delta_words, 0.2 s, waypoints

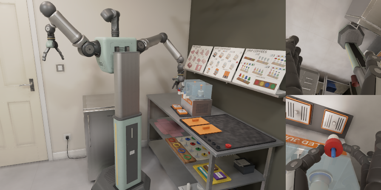R 389 507 2026, -1 100 0, -50 0 87, 31, tips 0 -25 144, 23 86 142, 0 23 146, -23 79 145. L -744 163 1681, 0 100 0, 80 0 61, 126, tips 0 76 145, 23 -74 147, 0 -74 147, -23 -74 147. Base. Camera 728, 0 27 96, 100 -1 0

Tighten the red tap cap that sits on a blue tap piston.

R up 1 near 2 cw 5 close 15t500522491i500500500m500467485r500500500 L right 0 tipaway 0 B500500500
